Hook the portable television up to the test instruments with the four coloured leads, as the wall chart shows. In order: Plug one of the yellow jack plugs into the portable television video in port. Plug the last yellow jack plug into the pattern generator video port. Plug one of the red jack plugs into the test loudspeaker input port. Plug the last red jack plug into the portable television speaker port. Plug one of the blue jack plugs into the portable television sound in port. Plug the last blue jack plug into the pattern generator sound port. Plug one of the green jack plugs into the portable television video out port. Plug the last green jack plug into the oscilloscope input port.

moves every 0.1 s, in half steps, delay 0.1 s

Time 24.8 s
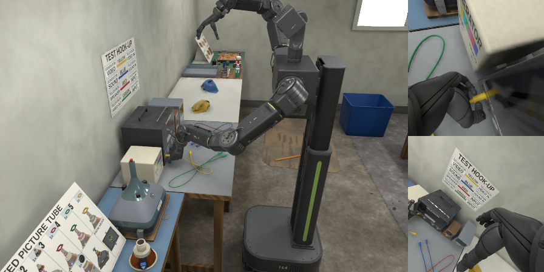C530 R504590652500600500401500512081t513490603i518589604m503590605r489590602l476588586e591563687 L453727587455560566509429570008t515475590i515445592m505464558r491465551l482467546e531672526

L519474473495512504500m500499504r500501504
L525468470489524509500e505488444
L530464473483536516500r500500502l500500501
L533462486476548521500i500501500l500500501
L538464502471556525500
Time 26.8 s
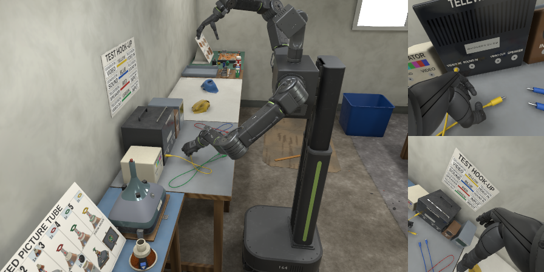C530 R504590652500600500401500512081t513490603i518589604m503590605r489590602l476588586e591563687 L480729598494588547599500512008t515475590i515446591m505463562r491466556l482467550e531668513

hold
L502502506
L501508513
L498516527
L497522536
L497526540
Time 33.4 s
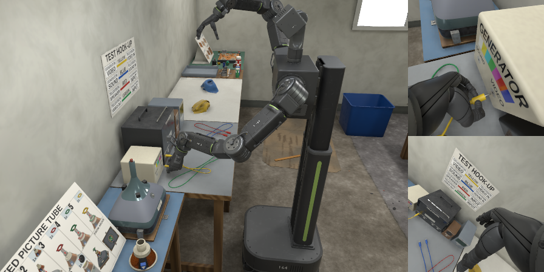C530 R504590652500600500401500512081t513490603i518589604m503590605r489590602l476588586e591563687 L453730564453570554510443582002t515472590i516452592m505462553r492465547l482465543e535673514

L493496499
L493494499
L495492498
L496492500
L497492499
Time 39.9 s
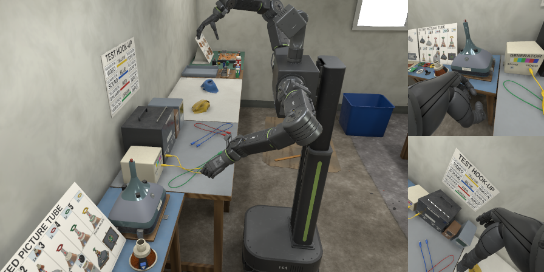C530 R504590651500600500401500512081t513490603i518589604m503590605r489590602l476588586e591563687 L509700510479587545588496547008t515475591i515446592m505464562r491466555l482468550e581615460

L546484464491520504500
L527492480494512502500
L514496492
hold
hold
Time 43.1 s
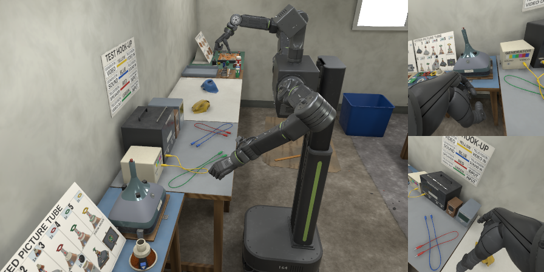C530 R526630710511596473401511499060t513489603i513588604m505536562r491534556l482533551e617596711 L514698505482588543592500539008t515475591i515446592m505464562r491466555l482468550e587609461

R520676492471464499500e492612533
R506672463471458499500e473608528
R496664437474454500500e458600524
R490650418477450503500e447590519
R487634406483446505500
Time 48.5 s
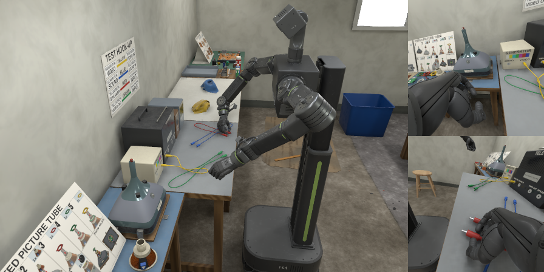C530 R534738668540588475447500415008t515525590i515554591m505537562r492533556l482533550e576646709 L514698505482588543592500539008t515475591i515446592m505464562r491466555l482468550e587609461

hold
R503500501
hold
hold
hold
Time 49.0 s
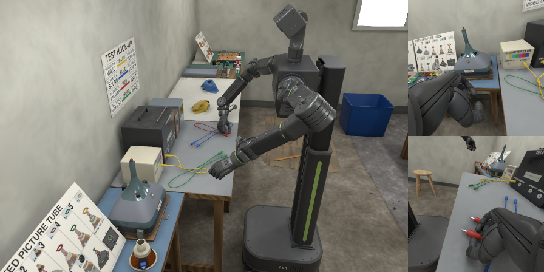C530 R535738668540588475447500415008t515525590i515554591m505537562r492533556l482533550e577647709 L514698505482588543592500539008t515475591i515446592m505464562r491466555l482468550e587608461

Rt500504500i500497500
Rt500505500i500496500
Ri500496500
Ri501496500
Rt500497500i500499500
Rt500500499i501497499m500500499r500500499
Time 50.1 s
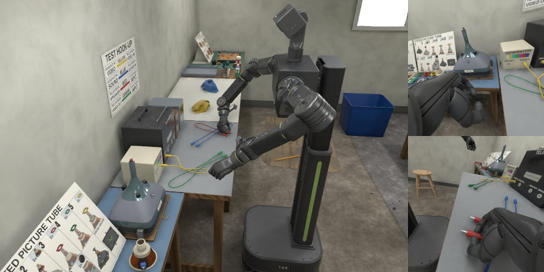C530 R535738668540588475447500415002t515528590i516548591m505537559r492533553l482533548e577647709 L514698505482588543592500539008t515475591i515446592m505464562r491466555l482468550e587608461

Rt500505498i500495498m500500497r500500498l500500498
Rr500500498l500500498
Rm500500498r500500498
Rm500500498r500500498l500500498
Rm500500498r500501498
R503504501
R503500501
R503496501m500501499r500501499l500501499
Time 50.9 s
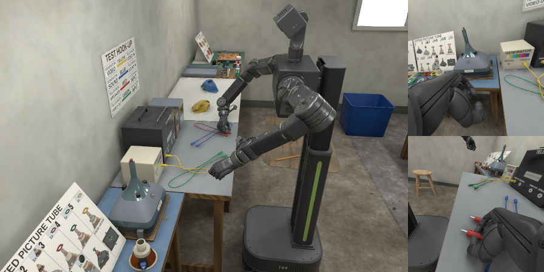C530 R535739668540588475447500415002t515528589i516548590m505537554r492534548l482533544e576647709 L514698505482588543592500539008t515475591i515446592m505464562r491466555l482468550e586609461

R503484501502506499500
R503472501502514499500
R500456500505530496500
R496446502506546493500
R487442499508560488500t501506498i501494498r500501499l500501500
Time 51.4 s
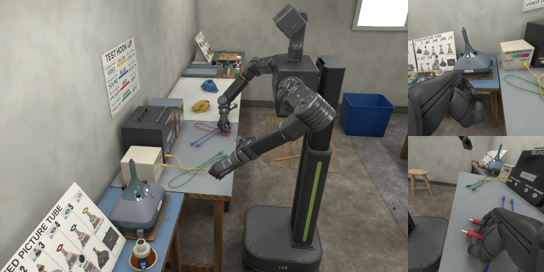C530 R535735668539588474441502419002t514528590i515548591m505538553r492535548l482534543e579644711 L514698505482588543592500539008t515475591i515446592m505464562r491466555l482468550e587608461

R473444498507568486500
R458448493507574486500e519454514
R445452492505576487500
R438456491505576485500
R433460490502576484500e480468499
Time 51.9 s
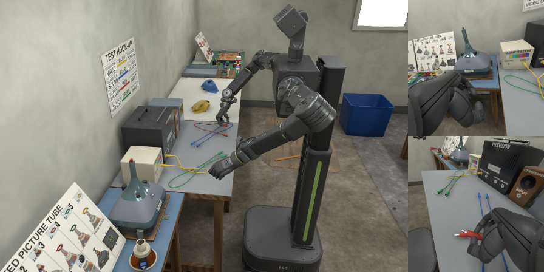C530 R527723667530587461409514460002t515528590i515548592m505538553r492536547l481535543e585633715 L514698505482588543592500539008t515475591i515446592m505464562r491466555l482468550e587609461

R430464488500578483500e472474496
R429470486500578483500e474492494
R425476485498578484500e473506492
R424482488496580484500
R423490491494580485500
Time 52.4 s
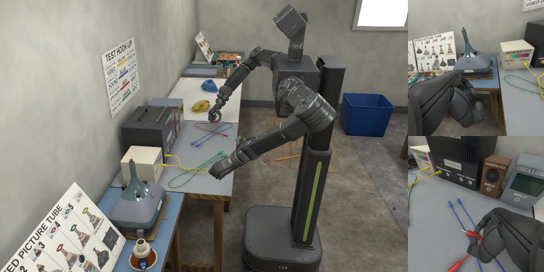C530 R513717664519584449403525506002t515528590i515548592m505538553r492536547l481535543e581631714 L514698505482588543592500539008t515475591i515446592m505464562r491466555l482468550e587609461

R423498491494580485500
R422506489493580488500
R424512488491580489500
R428520488489580489500
R430526488487578490500e440538460
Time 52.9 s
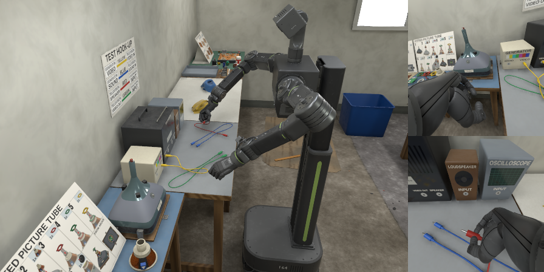C530 R495717661494580440427537557002t515528590i515548592m505538553r492536547l481535543e570638709 L514698505482588543592500539008t515475591i515446592m505464562r491466555l482468550e587608461

R433532489485578491500
R435536488484578493500
R439540488484580493500
R442540491485580495500
R449538493483578496500e454542445
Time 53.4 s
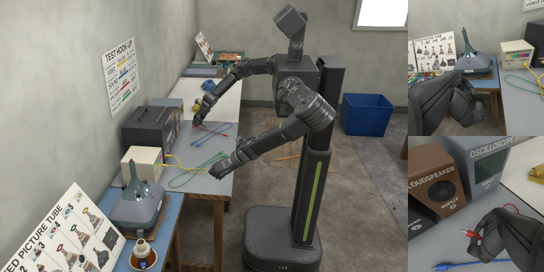C530 R480724659466574443469549582002t515528590i515548592m505538553r492536547l481535543e558647699 L514698505482588543592500539008t515475591i515446592m505464562r491466555l482468550e587608461

R455534497484572498500
R461526499487562499500
R467518503491548499500e479538459
R474510504496530500500e487532469
R482506503498516501500
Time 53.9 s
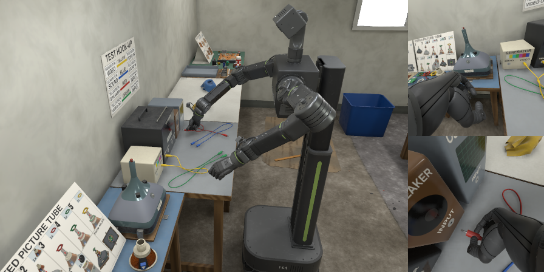C530 R470729659444570456506557582002t515528590i515548592m505538553r492536547l481535543e552654690 L514698505482588543592500539008t515475591i515446592m505464562r491466555l482468550e587608461

R490502502
hold
hold
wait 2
R498498501
R496496502
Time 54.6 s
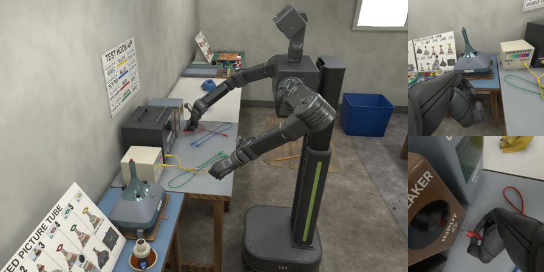C530 R467730659442570458510557581002t515528590i515548592m505538553r492536547l481535543e552656689 L514698505482588543592500539008t515475591i515446592m505464562r491466555l482468550e587608461

R493494503
R493492503
R491492504
R490492502
R492494501
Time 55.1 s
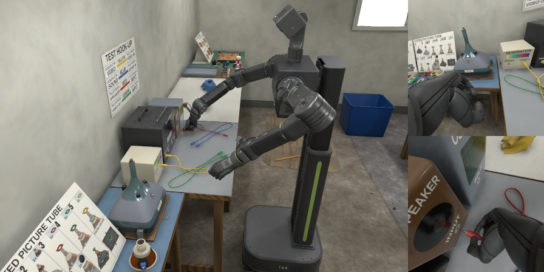C530 R466729659442570458510557581002t515528590i515548592m505538553r492536547l481535543e551655688 L514698505482588543592500539008t515475591i515446592m505464562r491466555l482468550e587608461

R492496501
R493498503
R493496503
R493496503
R494494502
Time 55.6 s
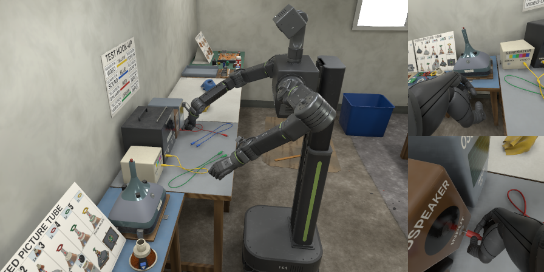C530 R464728660442570458510557581002t515528590i515548592m505538553r492536547l481535543e550655687 L514698505482588543592500539008t515475591i515446592m505464562r491466555l482468550e587608461

R496496502
hold
hold
hold
Rt501508497i501493496r499501500
Rt502514493i503488492m500500501r499500501
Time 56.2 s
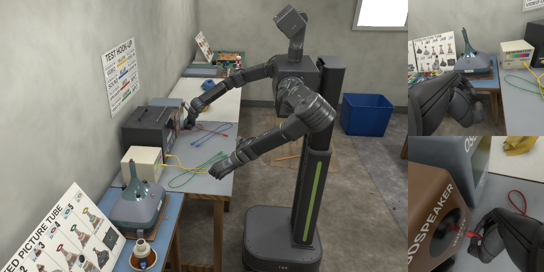C530 R463728660442570458510557581002t514528590i515548592m505538553r492536547l481535543e549655686 L514698505482588543592500539008t515475591i515446592m505464562r491466555l482468550e587608461

Rt503520488i504482486l501499501
R497498499t504522487i505480485l501500500
R493498499r500501500
R488498496t504522486m500500499r500501499l500500499
R484496498i505479484
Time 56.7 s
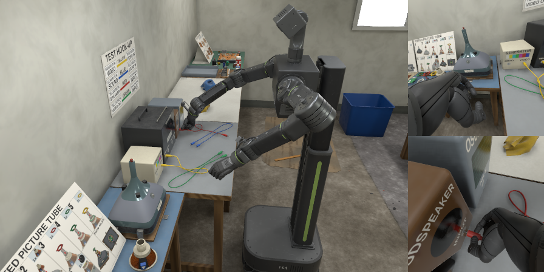C530 R462728660442570458510557581001t514530591i515549593m505538554r491536548l482535543e549655686 L514698505482588543592500539008t515475591i515446592m505464562r491466555l482468550e587608461

R485496495
R483494496
R481496497499500503500
R480496498
R483496500
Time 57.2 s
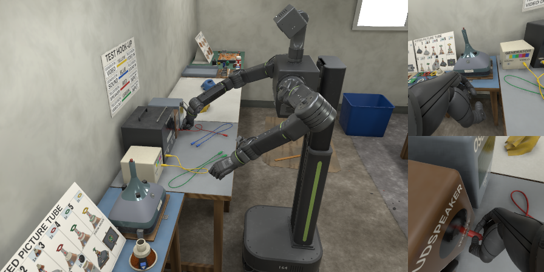C530 R460728660441569458510558581000t513530590i515549593m505538553r491536547l482535543e547655684 L515697505482588543592500539008t515475591i515446592m505464562r491466555l482468550e587609461

R494498500
R496498502
hold
R496498502500500500500
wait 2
R498498501
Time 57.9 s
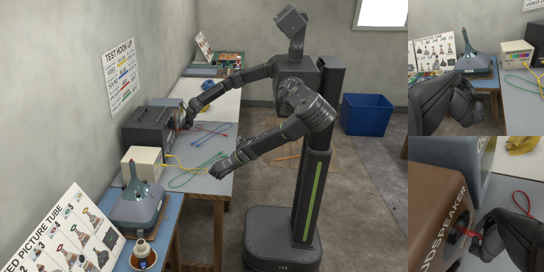C530 R460728660442569458510558581000t513530590i515549593m505538553r491536547l482535543e547655684 L514698505482588543592500539008t515475591i515446592m505464562r491466555l482468550e587609461

R502498499t504517490i504481487
R506498500t504514493i504484490
R510498498t503511494i503487492
Rt503510495i503488493
Rt502509496i502490494
Rt502508496i502491495
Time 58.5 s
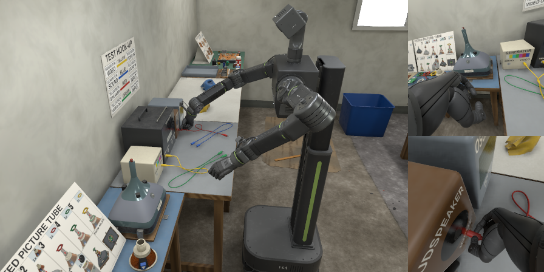C530 R460728660441569458510558581001t514530591i515549593m505538553r491536547l482535543e548655685 L514698505482588543592500539008t515475591i515446592m505464562r491466555l482468550e587608461

Rt501507496
Rt501506497
Ri502492496
R506498500t501505497i501493496m500500501l500500501
R507496501t500501498i500498497m500499504r500500502l501499503
Rt500497499i499503498m500499507r501497505l501498506
Rt500495500i499505499m500501506r500498507l500499504
Ri499505499m500500505
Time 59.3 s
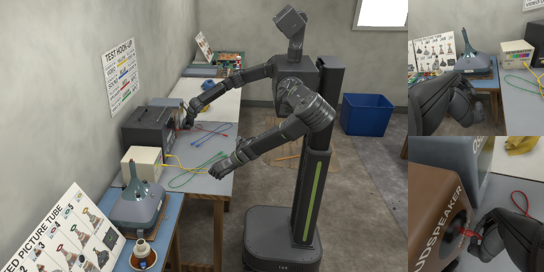C530 R461728660441569458510558581002t515529590i515550592m505537556r491535549l482534545e549655685 L514698505482588543592500539008t515475591i515446592m505464562r491466555l482468550e587608461

Rm500500504r500500504l500500501
Ri500501500m500500502l500500501
Rm500500501
Rl501500501
Rl501500502
R505496502
R507492506
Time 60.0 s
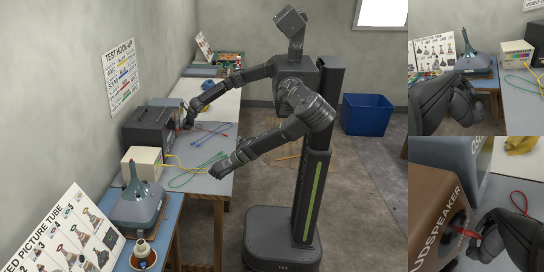C530 R461728660441569458510558581009t515524591i515554592m505537562r492534556l482533550e549655686 L514698505482588543592500539008t515475591i515446592m505464562r491466555l482468550e587608461

R513486510500496500500
R519476514502492499500
R525470518504482500500e521476537
R531464522506468500500e524468544
R535464522511454500500e530464548
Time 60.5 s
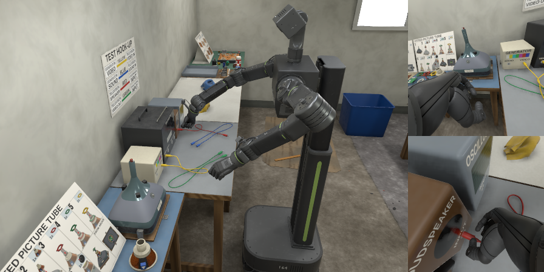C530 R465724662444570456505556582009t515524591i515554592m505537562r492534556l482533550e552652691 L514698505482588543592500539008t515475591i515446592m505464562r491466555l482468550e587608461

R538466519513440501500e532466547
R543472515515432500500e536466546
R545474510514428503500e537468543
R550478506515426505500
R551480503513426505500
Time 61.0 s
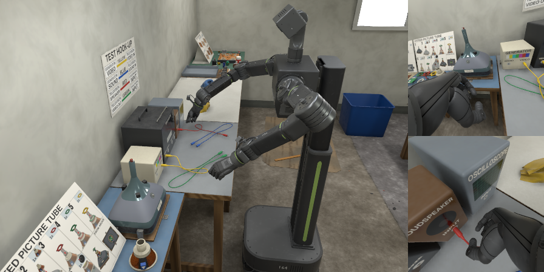C530 R473718665466575443468548582009t515524591i515554592m505537562r492534556l482533550e560645701 L514698505482588543592500539008t515475591i515446592m505464562r491466555l482468550e587608461

R555484501514426507500
R555486501515426509500
R556490501513426510500
R556494501511426511500
R556498501510426513500e532480521
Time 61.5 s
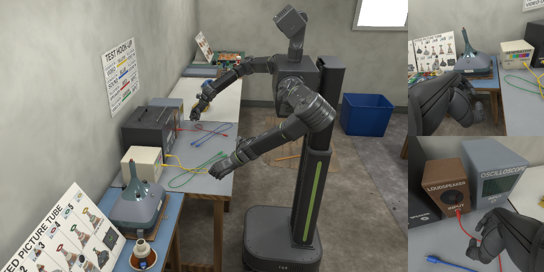C530 R484715665490580440431538562009t515524591i515554592m505537562r492534556l482533550e567641706 L514698505482588543592500539008t515475591i515446592m505464562r491466555l482468550e587608461

R558502500508426514500e529480518
R556504501506426515500
R556508501506426515500
R556512501504426516500
R556516501502426516500
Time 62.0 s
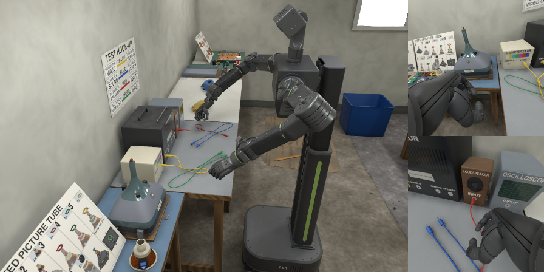C530 R497716665515584448405526515009t515524591i515554592m505537562r492534556l482533550e574638711 L514698505482588543592500539008t515475591i515446592m505464562r491466555l482468550e587608461

R554518500499426518500
R553522498497426519500
R553524498496426517500
R553526498494424517500
R551528499493424516500
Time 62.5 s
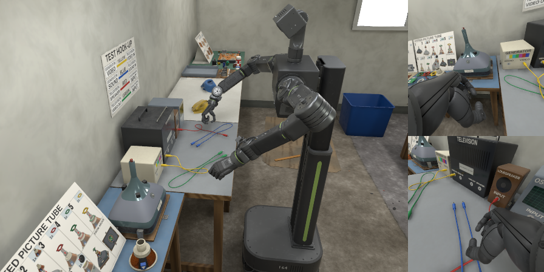C530 R508721665529586459407515465009t515524591i515554592m505537562r492534556l482533550e578644711 L514698505482588543592500539008t515475591i515446592m505464562r491466555l482468550e587608461

R551530499491424515500
R549530497491428515500
R545528499490434513500e481526484
R536524498491446510500
R526518500494462507500
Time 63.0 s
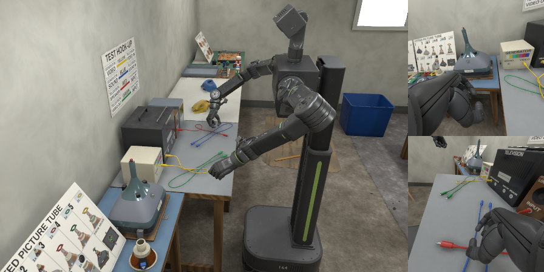C530 R518727665538588470432504427009t515524591i515554592m505537562r492534556l482533550e577649708 L514698505482588543592500539008t515475591i515446592m505464562r491466555l482468550e587608461

R515510500497476503500
R509504501499488503500
hold
hold
hold
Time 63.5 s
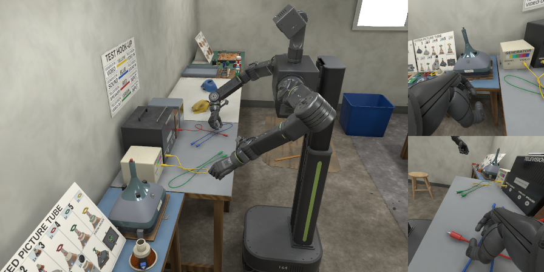C530 R521729665540588475447500415009t515524591i515554592m505537562r492534556l482533550e575651707 L514698505482588543592500539008t515475591i515446592m505464562r491466555l482468550e587609461

R507504495
R513508490
R524516484
R533522480
R536526477
R534528477
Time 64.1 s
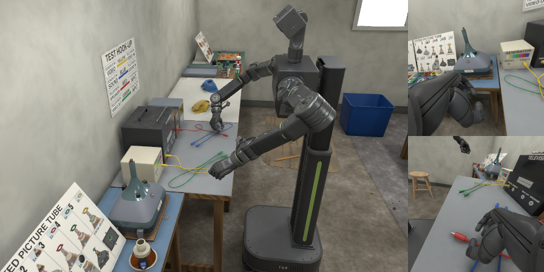C530 R524731663540588475447500415009t515524591i515554592m505537562r492534556l482533550e576652707 L514698505482588543592500539008t515475591i515446592m505464562r491466555l482468550e587609461

R527528482
R518526491
R511522495
R506516498
R504510498
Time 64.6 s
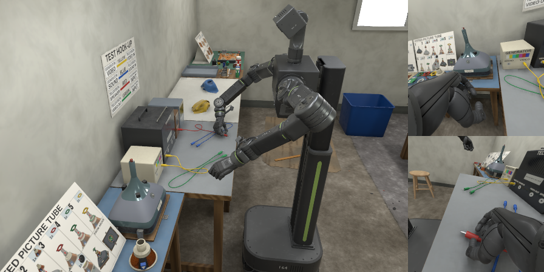C530 R529737660540588475447500415009t515524591i515554592m505537562r492534556l482533550e578655706 L514698505482588543592500539008t515475591i515446592m505464562r491466555l482468550e587609461

hold
hold
hold
Rt500503500i500497500
Rt500505500i501495500
hold
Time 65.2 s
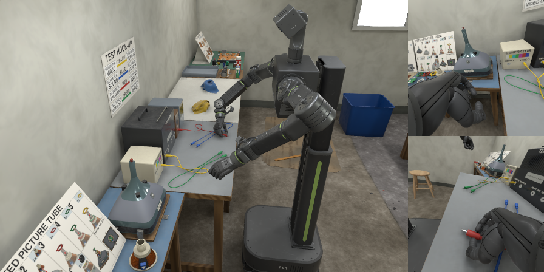C530 R529738659540588475447500415008t515525591i515554592m505537562r492534556l482533550e578655706 L514698505482588543592500539008t515475591i515446592m505464562r491466555l482468550e587609461

Ri501495500
Rt500497500i500499500
Rt500500498i500497498r500500499l500500499
Rt500505497i500494497m500500497r500500497l500500498
Ri501493497
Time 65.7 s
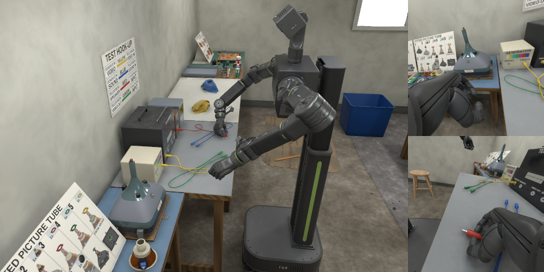C530 R529738659540588475447500415004t515526591i516549592m505537562r492534555l482533550e578655706 L514698505482588543592500539008t515475591i515446592m505464562r491466555l482468550e587609461

Rl501500498
R502502499t501506498m500500497r500500498l501500498
R502506499r500500498
Rm500500497r500500498l500500498
R502506499i501494497m500500497r500500498l500500498
